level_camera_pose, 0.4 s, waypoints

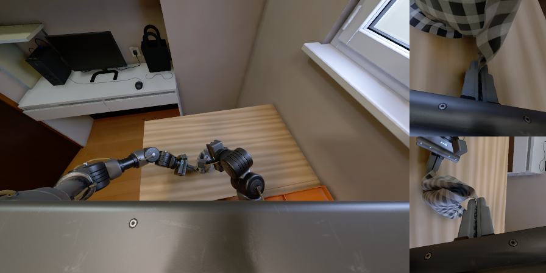R 11 552 265, -42 73 54, -34 -68 66, 2. L -62 809 267, 75 66 -4, -10 5 -99, 2. Base. Head 0 58. Camera 845, 0 85 53, 100 0 0
R503638316458573554466432566002 L485702317575566496490505401002 B500500500 E500500

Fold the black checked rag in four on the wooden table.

R510636321463572558469431565004 L482687318572567517507517402004
